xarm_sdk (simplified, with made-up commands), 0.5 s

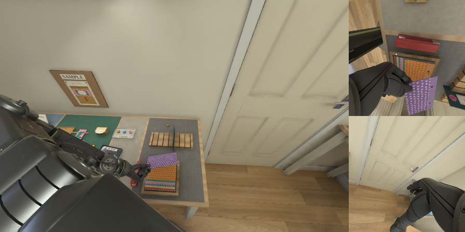R 403 -400 543, 0 0 -100, 100 0 0, 81, tips 13 -10 103, 18 89 104, 3 90 105, -11 90 102, -24 88 86. L 277 293 114, 88 -37 -30, 42 32 85, 0, tips 12 -37 104, 20 -44 106, 5 -45 105, -9 -35 47, -18 -35 43. Base. Head 33 46. Camera 119 44 739, 58 38 -72, 54 -84 0
right.set_servo_cartesian([403.4, -400.2, 543.0, -179.9, -0.1, 90.0])
right.set_gripper_position(850)
right.move_thumb(12.5, -10.4, 103.3)
right.move_index(17.8, 89.0, 104.3)
right.move_middle(3.3, 89.6, 105.3)
right.move_ring(-10.5, 89.9, 102.2)
right.move_little(-23.7, 87.8, 85.8)
left.set_servo_cartesian([277.1, 293.0, 113.8, 109.2, 25.7, 76.1])
left.set_gripper_position(0)
left.move_thumb(12.4, -36.7, 104.0)
left.move_index(20.1, -44.1, 105.8)
left.move_middle(4.9, -44.8, 105.1)
left.move_ring(-8.8, -35.1, 47.3)
left.move_little(-18.3, -35.4, 43.0)
base.move(0.0, 0.0, 0.0)
head.move(32.8, 46.0)

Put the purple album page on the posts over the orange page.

right.set_servo_cartesian([403.5, -400.4, 543.0, -180.0, -0.1, 90.0])
left.set_servo_cartesian([266.2, 295.5, 82.8, 110.2, 15.2, 64.1])
left.move_thumb(20.5, -76.7, 74.0)
left.move_index(13.3, -19.4, 91.6)
left.move_middle(3.6, -23.8, 91.1)
left.move_ring(-9.0, -35.3, 47.1)
left.move_little(-18.0, -35.5, 43.1)
base.move(0.0, 0.1, 0.0)
